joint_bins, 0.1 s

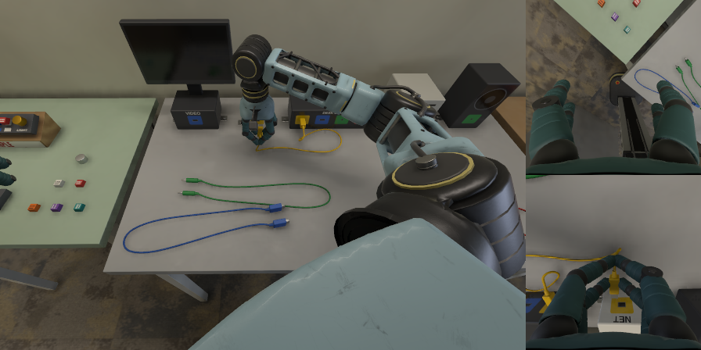R joints 44 57 -41 100 67 -105 -16, 468 -338 51, -4 -5 -100, 69 72 -6, 0, tips 19 -2 130, 19 6 132, -19 13 130, -19 -11 131. L joints 120 39 -102 90 -67 97 -40, 489 174 262, 0 0 -100, 0 -100 0, 112, tips 19 66 131, 19 -66 131, -19 -66 131, -19 66 131. Torso joints 687. Base. Head -40 55. Camera 110 -47 526, 44 -37 -82, -64 -77 0

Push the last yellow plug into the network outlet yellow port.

128 128 128 127 128 128 128 0 128 128 128 128 128 128 128 128 128 128 128 128 128 128 128 128 128 128 128 255 128 128 128 128 128 128 128 128 128 128 128 128 128 128 128 128 128 128
